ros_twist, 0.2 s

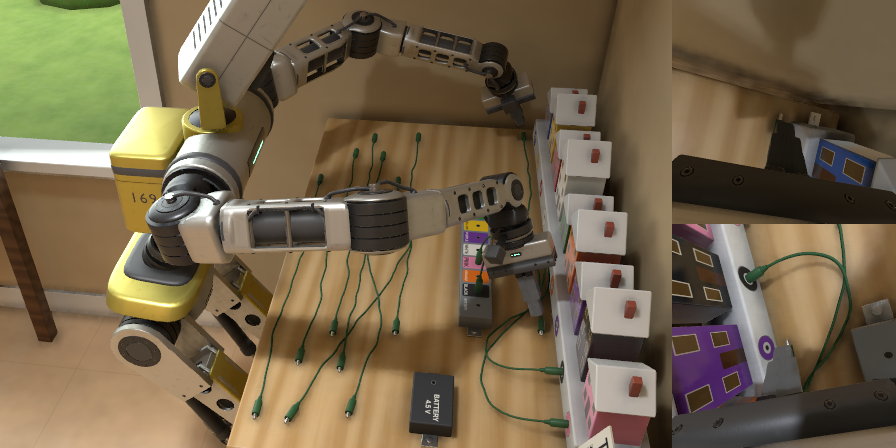R 602 -110 52, 37 -37 -85, -91 6 -42, 0. L 603 528 52, 40 34 -85, 91 0 42, 0. Base. Camera 417 -1077 951, -12 78 -61, 99 14 -2

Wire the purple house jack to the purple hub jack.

right_twist: {linear: {x: 0.008, y: 0.009, z: -0.021}, angular: {x: -0.02, y: 0.12, z: 0.06}}
right_gripper: {position: 0.017}
left_twist: {linear: {x: 0.005, y: -0.009, z: -0.020}, angular: {x: 0.18, y: 0.10, z: 0.00}}
left_gripper: {position: 0.017}
cmd_vel: {linear: {x: 0.000, y: 0.000}, angular: {z: 0.00}}
